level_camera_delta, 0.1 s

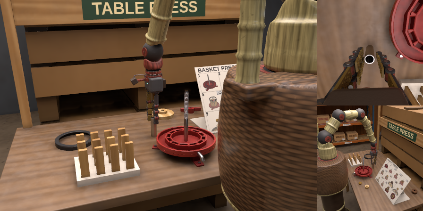R -26 440 1135, 0 100 1, 32 1 -95, 31. Base. Camera 526, -1 32 95, 100 2 0

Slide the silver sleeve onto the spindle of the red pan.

R500500500500500500485 B500500500
